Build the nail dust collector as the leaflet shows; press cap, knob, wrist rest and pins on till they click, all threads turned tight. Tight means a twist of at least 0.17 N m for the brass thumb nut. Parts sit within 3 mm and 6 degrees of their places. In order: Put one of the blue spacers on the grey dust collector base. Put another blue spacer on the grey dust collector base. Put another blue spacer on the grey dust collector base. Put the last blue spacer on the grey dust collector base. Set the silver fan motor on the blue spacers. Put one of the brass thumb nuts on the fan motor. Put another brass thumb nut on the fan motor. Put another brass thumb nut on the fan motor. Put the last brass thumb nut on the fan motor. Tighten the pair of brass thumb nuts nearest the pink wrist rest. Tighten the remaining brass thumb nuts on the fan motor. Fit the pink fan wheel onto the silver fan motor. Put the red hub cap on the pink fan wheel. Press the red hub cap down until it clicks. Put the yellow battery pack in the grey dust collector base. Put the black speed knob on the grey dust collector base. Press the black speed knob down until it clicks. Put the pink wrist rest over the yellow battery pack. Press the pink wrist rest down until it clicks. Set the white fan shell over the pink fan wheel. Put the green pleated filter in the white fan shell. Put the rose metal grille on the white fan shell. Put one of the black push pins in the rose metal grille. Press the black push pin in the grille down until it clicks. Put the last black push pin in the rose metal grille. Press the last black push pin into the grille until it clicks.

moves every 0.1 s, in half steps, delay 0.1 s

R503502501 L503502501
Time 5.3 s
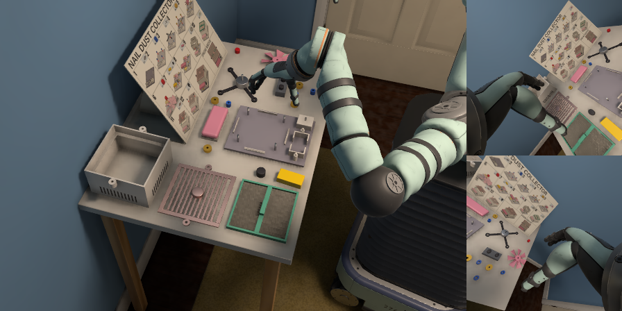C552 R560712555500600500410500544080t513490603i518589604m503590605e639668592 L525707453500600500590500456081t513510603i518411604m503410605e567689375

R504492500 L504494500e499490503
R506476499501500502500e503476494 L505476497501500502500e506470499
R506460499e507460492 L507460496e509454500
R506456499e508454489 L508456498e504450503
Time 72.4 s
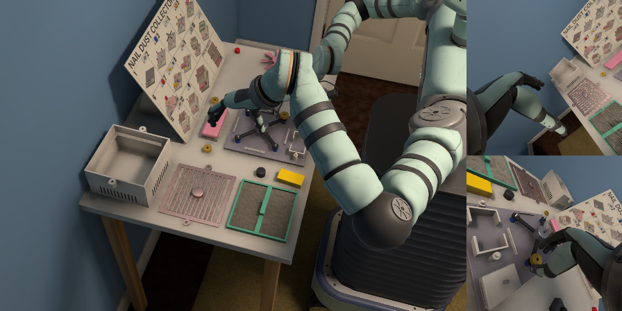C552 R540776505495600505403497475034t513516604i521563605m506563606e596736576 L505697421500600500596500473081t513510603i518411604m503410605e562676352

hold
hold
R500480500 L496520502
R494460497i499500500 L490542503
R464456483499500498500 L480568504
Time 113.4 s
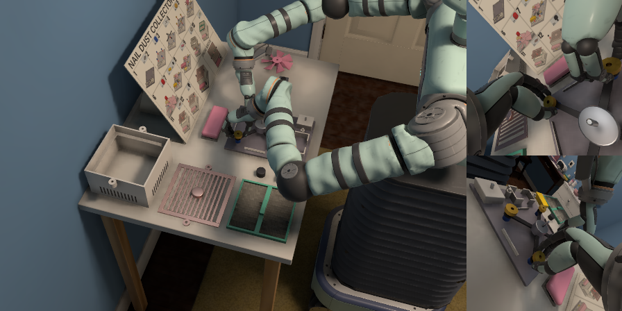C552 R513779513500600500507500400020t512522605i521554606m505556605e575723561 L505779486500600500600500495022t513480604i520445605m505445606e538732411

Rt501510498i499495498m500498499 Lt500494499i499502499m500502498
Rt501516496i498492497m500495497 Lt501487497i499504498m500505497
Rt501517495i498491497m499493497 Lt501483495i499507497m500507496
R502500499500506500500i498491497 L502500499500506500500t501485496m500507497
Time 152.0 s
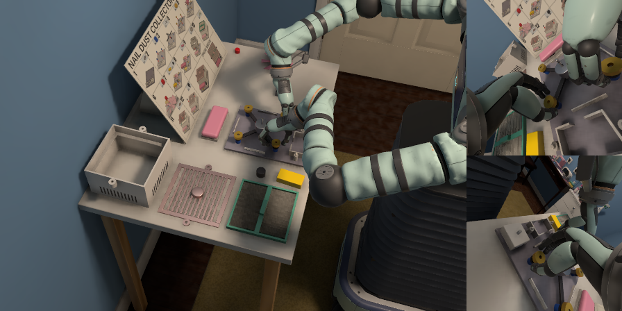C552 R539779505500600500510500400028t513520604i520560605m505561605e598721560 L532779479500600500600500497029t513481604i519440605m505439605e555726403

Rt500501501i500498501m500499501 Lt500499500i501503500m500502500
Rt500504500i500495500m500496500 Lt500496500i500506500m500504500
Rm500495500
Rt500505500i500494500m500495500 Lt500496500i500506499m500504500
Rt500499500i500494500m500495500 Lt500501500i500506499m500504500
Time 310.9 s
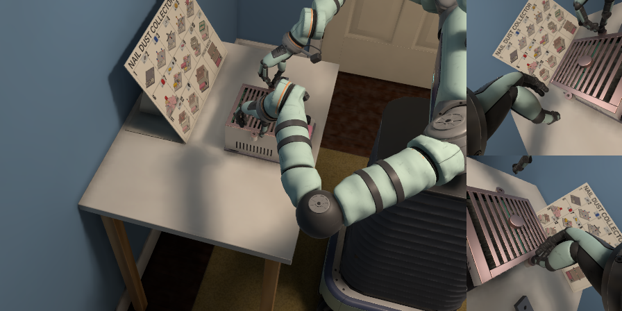C552 R529756517500600500401500483002t513532604i520546605m505547605e596707581 L514749465500600500579500438045t513489605i520432606m506432605e545711376

R503512501
R503516501
R503518501
R504520500t500501500i500499500
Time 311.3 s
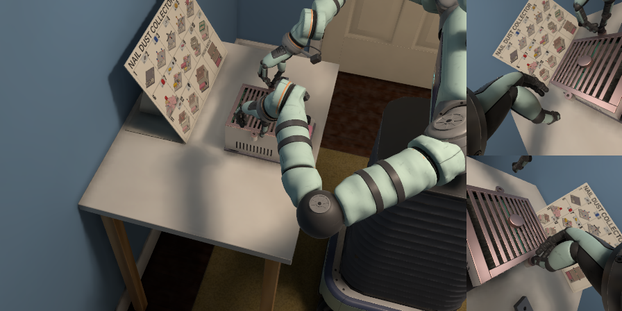C552 R529757517499600500401499483003t513531604i520547605m505546604e596708581 L514749465500600500579501438045t513489605i520432606m506432605e545711376

R504522500t501507498i499496499m500498500
R503524501t501514495i498493497m500495498
R503524501t502518493i498492497m500493498
R503518501499500498500t502516494m500494498
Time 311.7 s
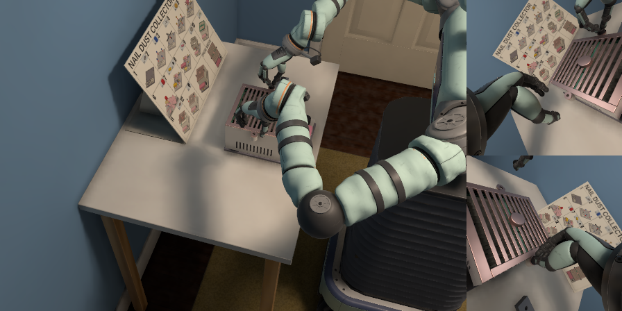C552 R529758517499600500401499483000t512533604i519544604m505544603e596709580 L514749465500600500579501438045t513489605i520432606m506432605e545711377

Rt503513495i499494498m500498499
Rt502509496i499496498m500501500 L498502501
R498514501t502505498i500498499m500503501
R499504503t501503499i500499499
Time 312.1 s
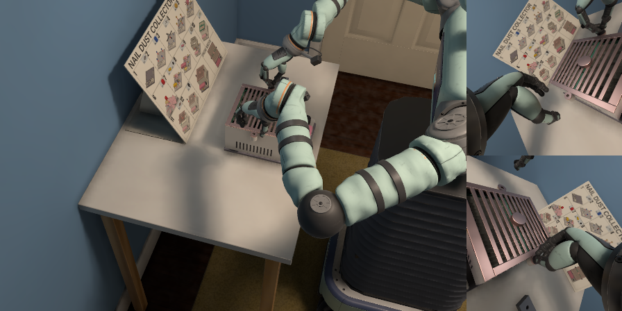C552 R529759517500600500401500483000t512534603i519545605m505542602e596709580 L514749465499600500579501438045t513489605i520432606m506432605e545711377

R501494502
R500484500t502507498i499497499m500500501
R502480499t501508498i499497499m500499500
R504484500t501501499i500501500m500502500
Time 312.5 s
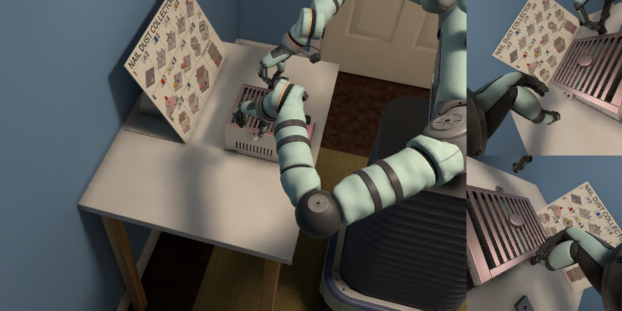C552 R529757517500600500401500483000t513536603i519544604m505544603e596708581 L514749465500600500579500438045t513489605i520432606m506432605e545711377

R504492500t500490501i501509501m500510501
R502498499t500483502i501514501m500514502
Rt500483502i500513501m500513502
Ri500508500
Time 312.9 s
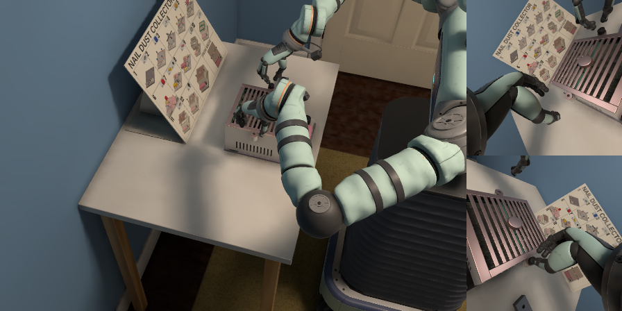C552 R529754517500600500401500483015t513527604i520554605m505555605e596706581 L514749465500600500579501438045t513489605i520432606m506432605e545711377

Rm500503500
hold
R504502503 L503500496
R510506518 L497500479500496500500
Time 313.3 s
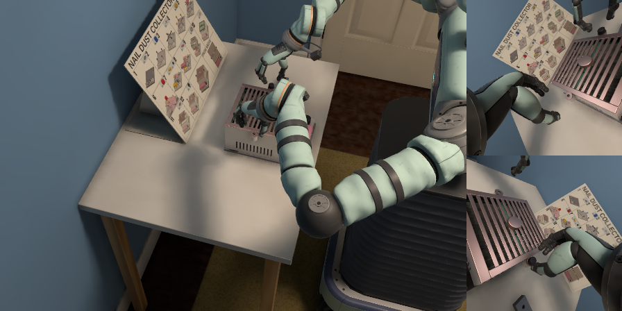C552 R529755517500600500401500483027t513519604i520559605m505559605e596706581 L514749465500600500579500438045t513489605i520432606m506432605e545711377

R516510534 L490500456500488500500
R526516561500502500500 L481496426500480500500
R534524584 L475494400500474500500
R538532591500502500500 L473494387500470500500
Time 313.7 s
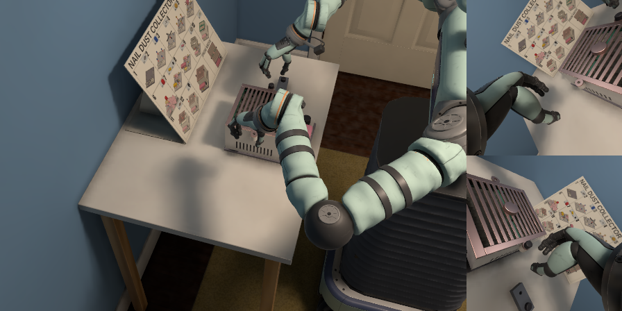C552 R532757525500600500401500484028t513519604i520559605m505559605e603706586 L511748455500600500584500445045t513489605i520432606m506432605e548709369

R537538589500504500500 L472494386499470498500
R530552577 L470498391499470498500
R523564558502502499500 L474504402498472501500
R514556534 L481510428498480501500
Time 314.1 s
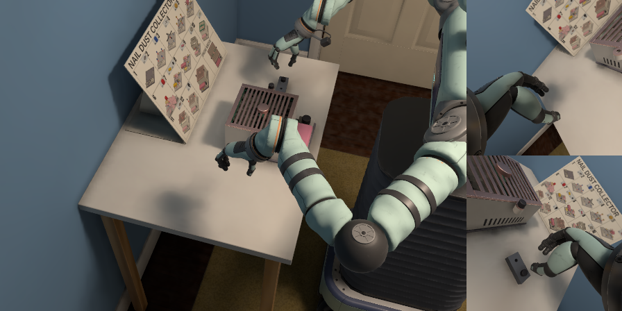C552 R539765544500600499401500486028t513519604i520559605m505559605e619705593 L505747431500600501594500465045t513489605i520432606m506432605e559701354

R506540511 L489514458499488498500
R503522501501502502500 L497512481
hold
R502500499500500500500
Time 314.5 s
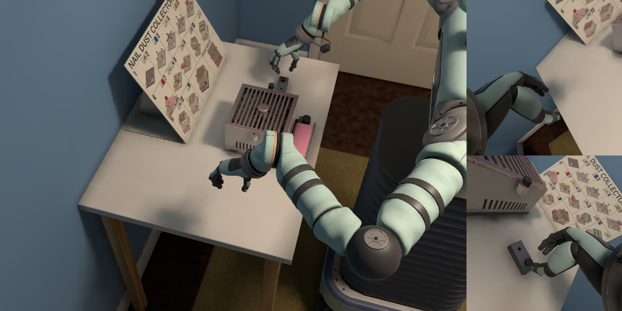C552 R541774548500600500401500487028t513519604i520559605m505559605e621709593 L502749420501600500597499476045t513489605i520432606m506432605e563699350

hold
hold
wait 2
L501502502
hold
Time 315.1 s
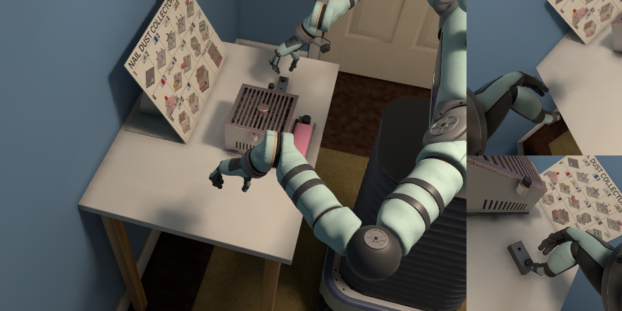C552 R541774548500600500401500487028t513519604i520559605m505559605e621709593 L502749420501600500597499475045t513489605i520432606m506432605e563699350

hold
L503500501
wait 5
R501526502e494506497
R501548502t500503500i500498500m500497500
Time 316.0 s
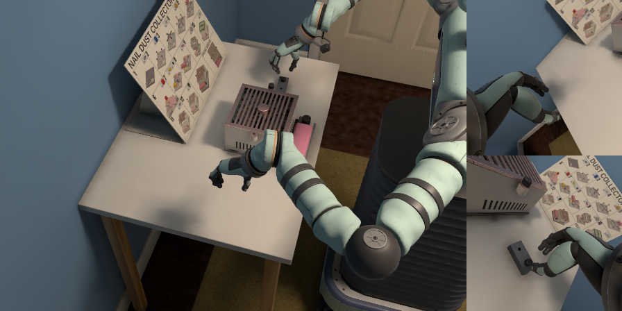C552 R541774548500600500401500487028t513519604i520559605m505559605e621709593 L502749420501600500597499475045t513489605i520432606m506432605e563699350

R501546502i500499500m500498500
R503534501t500507499i500497500m500496499
R504520498t499500500i500501500m500499500
Rt500504499i500498500m500497499
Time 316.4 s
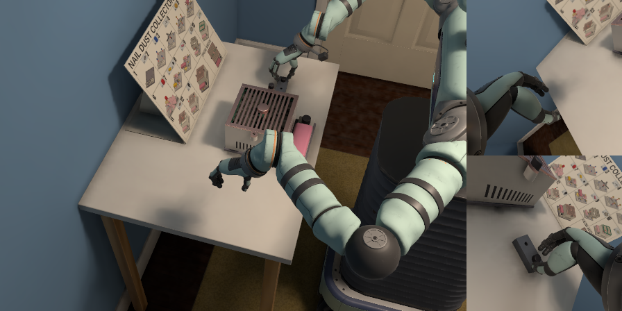C552 R541783548500600500401500487023t513522604i520558605m505557605e621714592 L502749420501600500597499475045t513489605i520432606m506432605e563699350

Rt500499500m500500501
Rt500502500m500499500
Rt500499500m500499500
Rt500503501i500496500m500495500
Rm500495500
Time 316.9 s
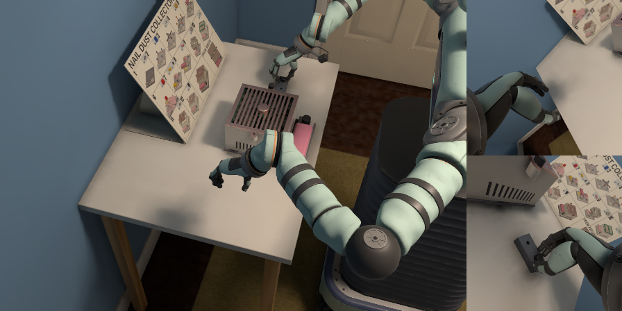C552 R541783548500600500401500487019t513524604i520556605m505555605e621714592 L502749420501600500597499475045t513489605i520432606m506432605e563699350

Ri500496500m500495500
Rt500505500i500496500m500495500
Rt500506500i500496500m500495500
Rt500501500i500495500m500500499
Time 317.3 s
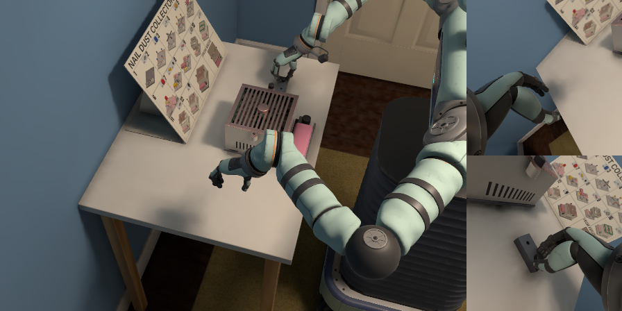C552 R541783548500600500401500487011t513527605i520551605m505550606e621714592 L502749420501600500597499475045t513489605i520432606m506432605e563699350

Ri500495500m500501499
Rt500507498i500499499m500496498
Rt501512496i499498498m500494498
Rt501510497i499499499m500495499
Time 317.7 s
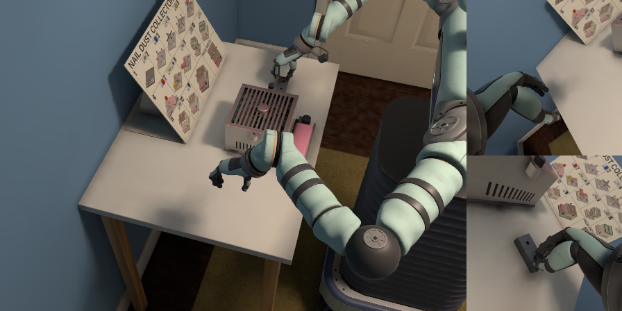C552 R541783548500600500401500487009t513527605i521549605m505549605e621714592 L502749420501600500597499475045t513489605i520432606m506432605e563699350

Rt500510497i499497499
Rm499495498
hold
hold
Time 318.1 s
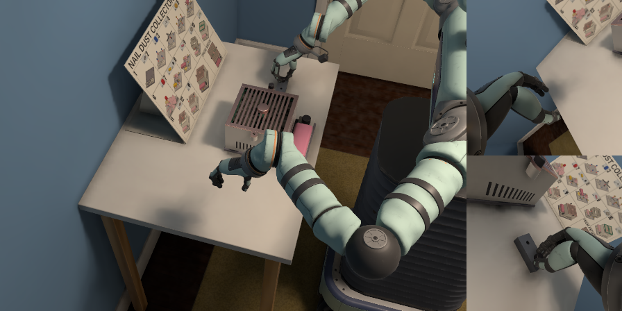C552 R541783548500600500401500487009t513528605i520550605m506549606e621714592 L502749420501600500597499475045t513489605i520432606m506432605e563699350

R500482500
R500456500
R501426497i499496499
R501404488m500494498
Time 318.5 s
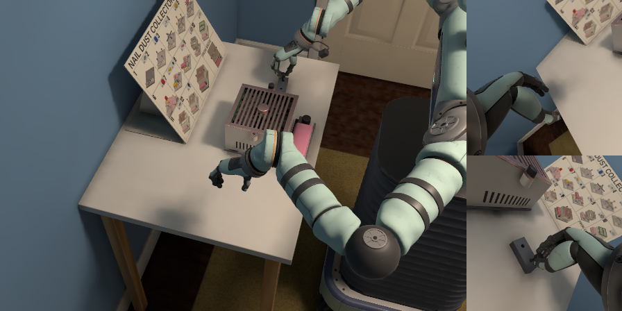C552 R541776548500600500401500487008t513528605i520550605m505549605e621711593 L502749420501600500597499475045t513489605i520432606m506432605e563699350

R492400468500494500500t500510497
R483412443500490500500t501511496i499495498
R475438420500490500500t501512496m500493497
R470462403499488498500
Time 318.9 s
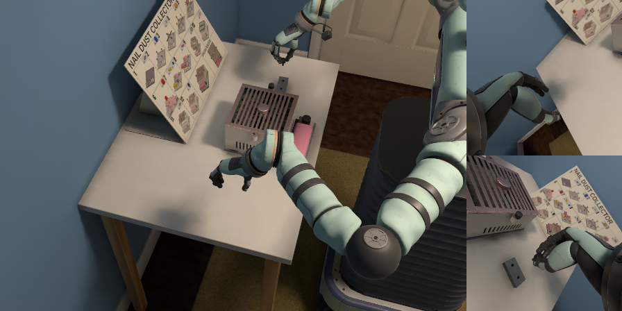C552 R538756539500600500402500482008t513529604i520550605m505549606e617701593 L502749420501600500597499475045t513489605i520432606m506432605e563699350

R468476395499488498500e415504457
R467482393498488501500e411500446
R467484393499490503500e418506442
R467486393498490501500e421506434
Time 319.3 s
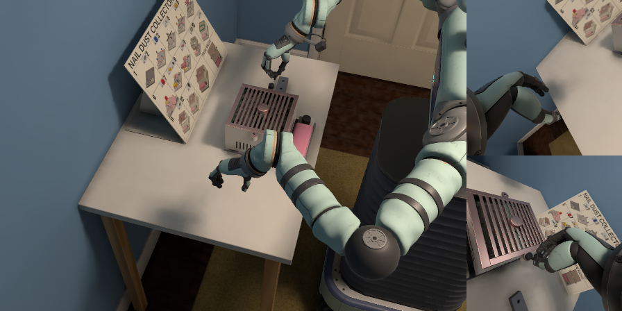C552 R530751516500600500404500474007t514529604i520550605m505548605e599702584 L502749420501600500597499475045t513489605i520432606m506432605e563699350

R467486393498488501500
R470486394500488500500
R468488395501488502500t500511497i499492498m500497499
R468494395499488503500
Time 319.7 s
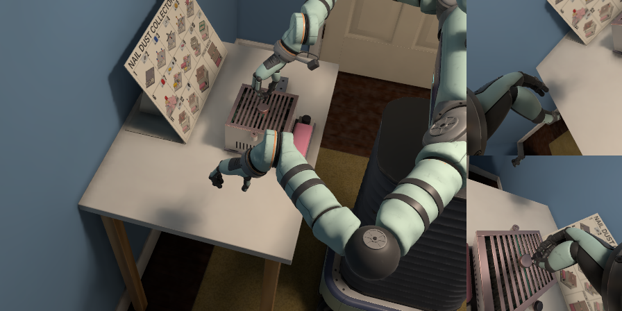C552 R522747492501600500406501465005t513530604i520552606m505544604e583703568 L502749420501600500597499475045t513489605i520432606m506432605e563699350

R472516406498490501500i498490497m500501500
R477538424498492501500
R488542457499494503500
R497536486499494503500
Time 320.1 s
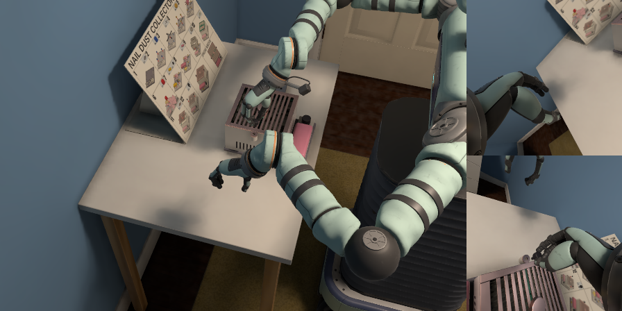C552 R516752473501600501409501459005t512531604i521552606m505545604e573706550 L502749420501600500597499475045t513489605i520432606m506432605e563699350

R500522500
R504510503498500501500
hold
hold
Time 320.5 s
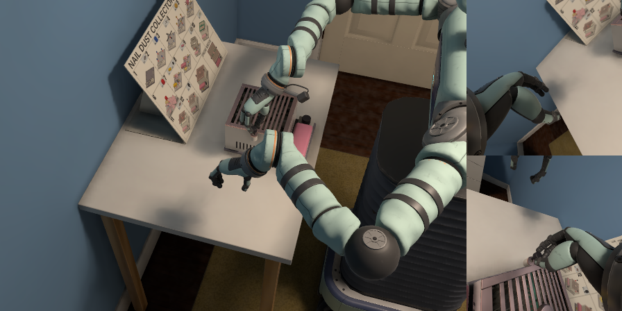C552 R516755472500600500410500457005t512531604i521552606m505545604e573709548 L502749420501600500597499475045t513489605i520432606m506432605e563699350

Rt503509497
hold
R502500504
R503500505t502507498i498491497m500500501
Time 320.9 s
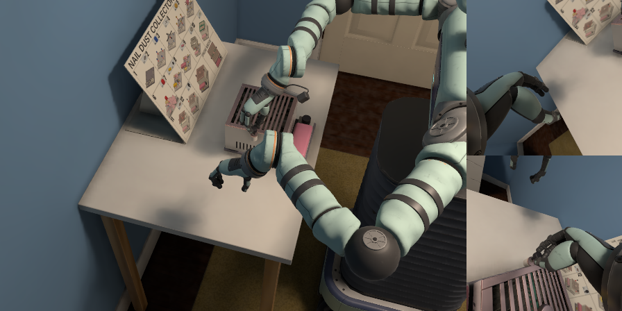C552 R516755472500600500410500457005t513531604i521552606m505545604e573709548 L502749420501600500597499475045t513489605i520432606m506432605e563699350

Rt502506498i498492497m501501501
hold
Ri498491497
hold
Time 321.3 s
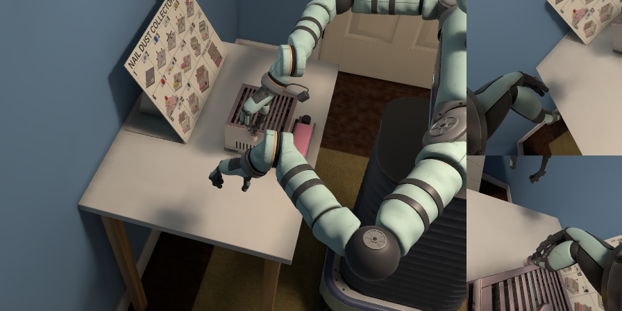C552 R516755473500600500410500457006t513530604i521552606m505545604e573709548 L502749420501600500597499475045t513489605i520432606m506432605e563699350

hold
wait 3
R505482504t502507498i498490497
R507466512t502508498
R517468548
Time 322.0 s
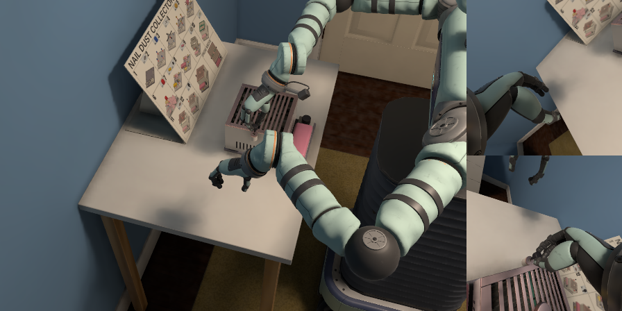C552 R516753473500600500410500457006t513530604i521552606m506545604e573708549 L502749420501600500597499475045t513489605i520432606m506432605e563699350

R529480582498500501500
R535494602
R536504608498500501500t502510497i497490496
R536510608
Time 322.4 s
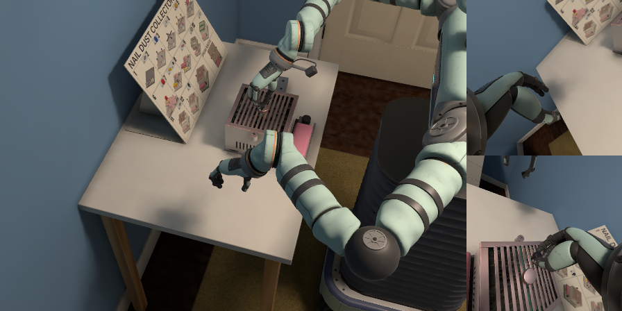C552 R522749491499600499410499457006t513530605i521552606m506545604e580705563 L502749420501600500597499475045t513489605i520432606m506432605e563699350

R537510605501500502500
R537510605i498491497
R538510607500500500500
R537510605
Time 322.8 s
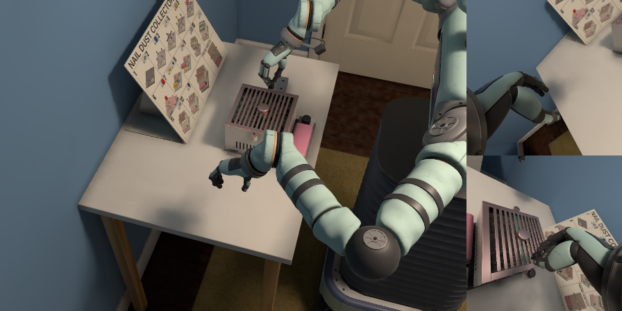C552 R529751514497600499410497457006t513530604i520552606m506545604e596705581 L502749420501600500597499475045t513489605i520432606m506432605e563699350

R535510606500500500500
R534514604
R534526600498500501500
R531552586
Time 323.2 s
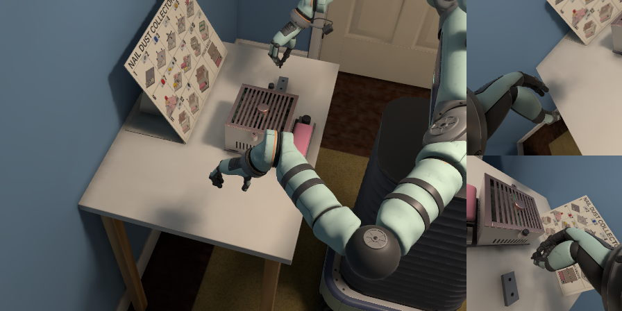C552 R537753537497600498410496457006t513530604i520552606m506545604e614701592 L502749420501600500597499475045t513489605i520432606m506432605e563699350

R523576567501500502500
R515590540501500502500
R507592517e500538496
R502570504
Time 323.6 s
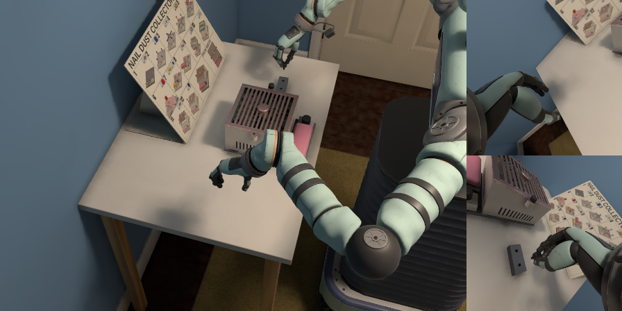C552 R541770549496600497410495457006t513530604i520552606m506545604e625705595 L502749420501600500597499475045t513489605i520432606m506432605e563699350

R502544499
R504522498
hold
hold
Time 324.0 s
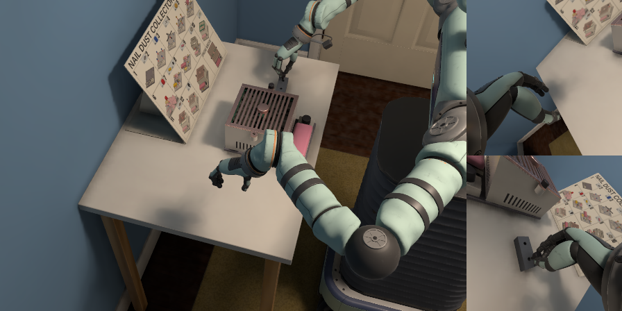C552 R541778550496600497410495457006t513530604i520552606m506545604e624710594 L502749420501600500597499475045t513489605i520432606m506432605e563699350

hold
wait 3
R501502497
hold
hold
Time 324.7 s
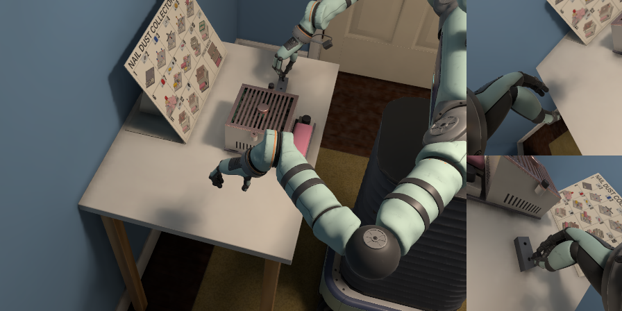C552 R541778550496600498410495457006t513530604i520552606m506545604e624711594 L502749420501600500597499475045t513489605i520432606m506432605e563699350

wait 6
R502504499
R502506499
R502506499
R502506499
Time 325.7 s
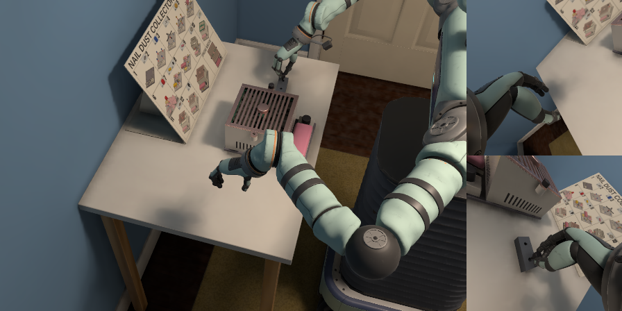C552 R540779549496600498410495457006t513530604i520552606m506545604e623711594 L502749420501600500597499475045t513489605i520432606m506432605e563699350

R502506499
R502506499
R502506499t501509497i498490496m500502501
hold
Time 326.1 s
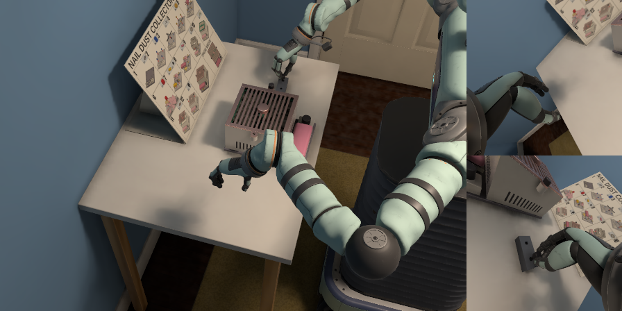C552 R540780549496600498410495457006t513530604i520552606m506545604e623712594 L502749420501600500597499475045t513489605i520432606m506432605e563699350

hold
hold
R502504499
hold
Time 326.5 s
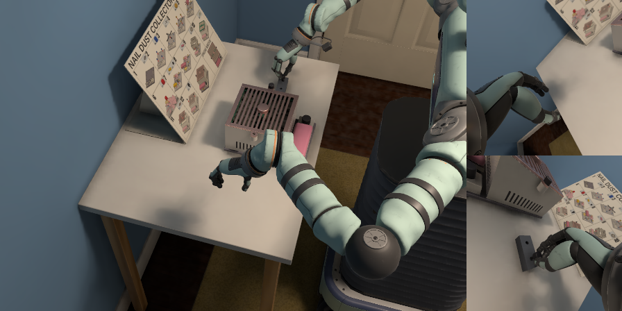C552 R540780549496600498410495457006t513530604i520552605m505545604e623712593 L502749420501600500597499475045t513489605i520432606m506432605e563699350

R502506499
R502508499
R502508499
R503506501
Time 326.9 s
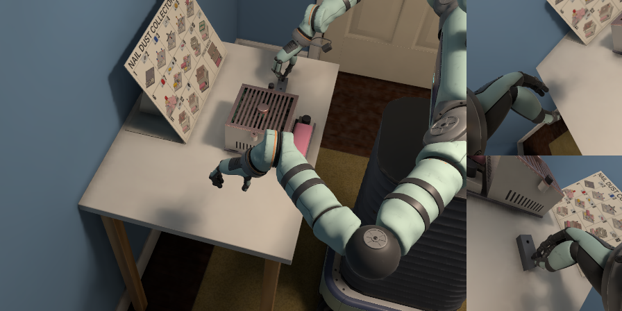C552 R541781549496600497410495457006t512530604i520552605m505545604e623713593 L502749420501600500597499475045t513489605i520432606m506432605e563699350

R503504501
R502504499
hold
hold
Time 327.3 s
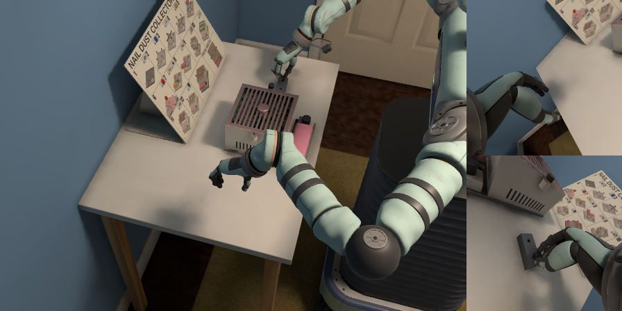C552 R541782549496600497410495457006t512530604i520552605m505545604e623713593 L502749420501600500597499475045t513489605i520432606m506432605e563699350

hold
Rt501505499i499495499m500501501
Rt500499500i500499500m500501500
Ri500501500
Rt500498500i500501500m500502500
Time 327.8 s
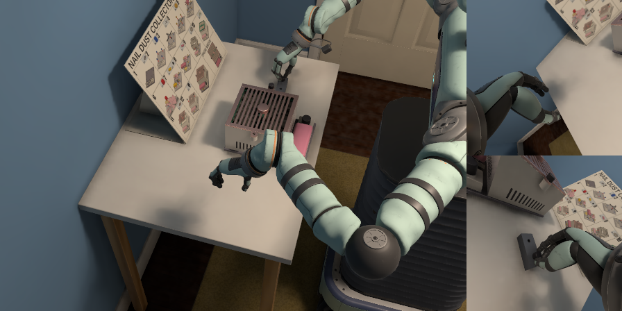C552 R541782549496600498410495457007t512530605i520553606m505545605e623713593 L502749420501600500597499475045t513489605i520432606m506432605e563699350

Rt500498500i500502500m500503500
Rt500497500i500503500m500504500
Rt500492500i500508500m500511501
Rt500491500m500512501
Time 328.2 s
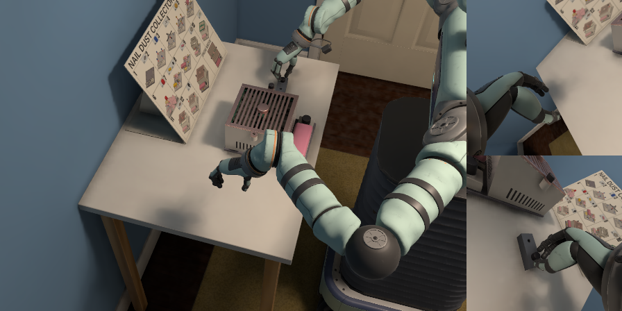C552 R541782549496600498410495457012t512527605i520555606m505548604e623713593 L502749420501600500597499475045t513489605i520432606m506432605e563699350

Ri500504500
hold
Rm500502500
hold
Rt501499500
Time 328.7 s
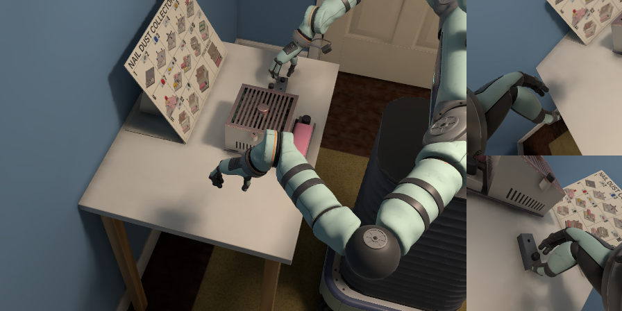C552 R541782549496600498410495457030t512518605i520561606m505561605e623713593 L502749420501600500597499475045t513489605i520432606m506432605e563699350

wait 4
R502500499
R502498499
R503496501
R503492501
R502484499
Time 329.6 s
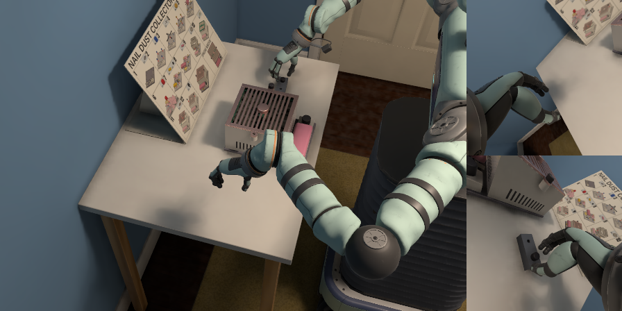C552 R541781549496600498410495457030t513518605i520561606m505561605e623713593 L502749420501600500597499475045t513489605i520432606m506432605e563699350

R502476499
R502470499
R502474499
hold
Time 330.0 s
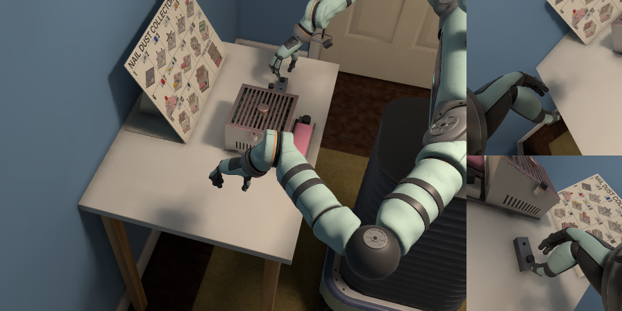C552 R541776549496600498410495457030t513518605i520561606m505561605e624710594 L502749420501600500597499475045t513489605i520432606m506432605e563699350

hold
hold
R501500497502500499500t500501500i500498500m500499500
R502498495503500496500
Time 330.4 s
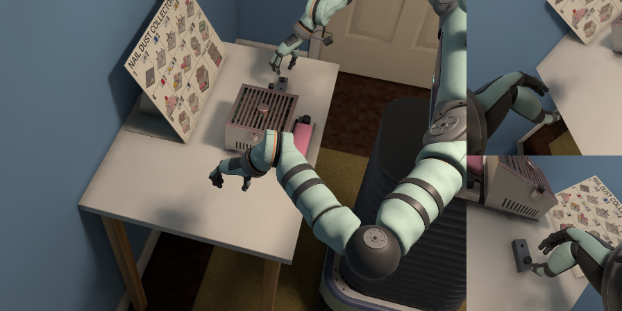C552 R541775549496600498410495457030t513518605i520561606m505561605e624709594 L502749420501600500597499475045t513489605i520432606m506432605e563699350

R502498492503500494500
R502498492
hold
R502500499502500499500
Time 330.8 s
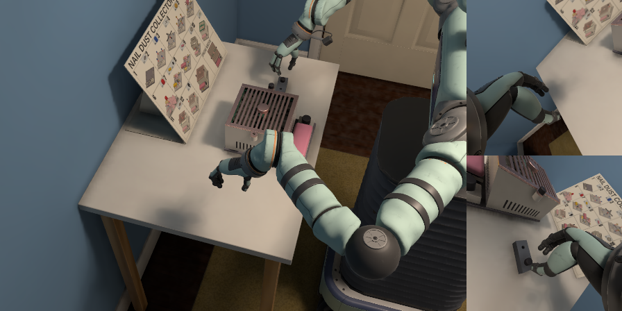C552 R541774548499600500410499457028t513519605i520559606m505560605e622708594 L502749420501600500597499475045t513489605i520432606m506432605e563699350

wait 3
R502502499
hold
hold
R502526499
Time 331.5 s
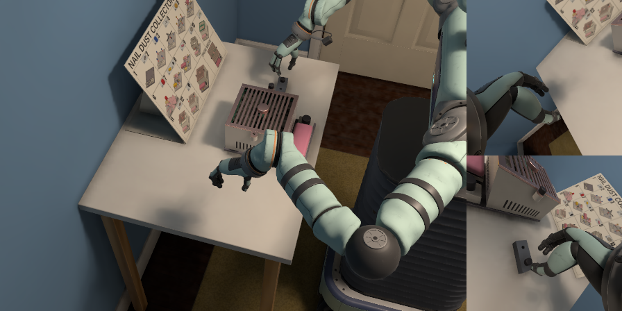C552 R541774548499600500410500457028t513519605i520559606m505560605e622708594 L502749420501600500597499475045t513489605i520432606m506432605e563699350

R501546497497500499500t500503500i500497500m500497500
R499546498i500497499m500498499
R500534500t500508499i499495499m500496499
R502518499t500501500i500498500m500499500
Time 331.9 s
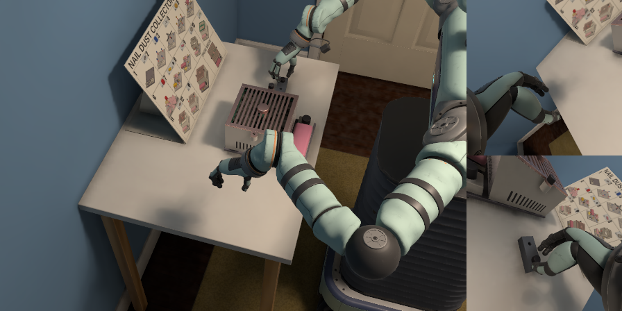C552 R540781548500600499410500457024t513521605i520557606m505558605e621713593 L502749420501600500597499475045t513489605i520432606m506432605e563699350

Rt500504499i500498500m500498500
R503502501t500498500i500501500m500500501
Rt500501500i500498500m500498500
Rt500503500i500496500m500496500
Rm500495500
